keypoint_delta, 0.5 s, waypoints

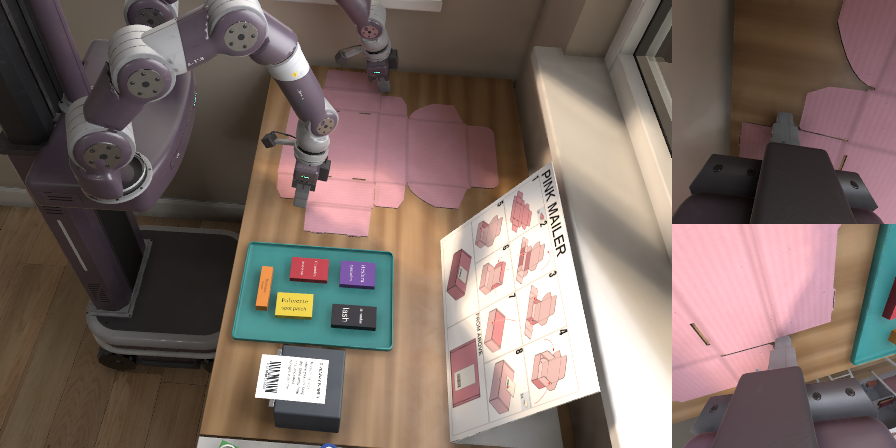R -41 1011 822, -15 98 -15, -9 -16 -98, 0. L 160 1010 1205, 24 96 15, -9 17 -98, 0. Base. Camera 1766, 3 80 60, 100 -4 0

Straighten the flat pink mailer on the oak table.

R497484492503501504503500495 L516499501498500502496500502 B500500500
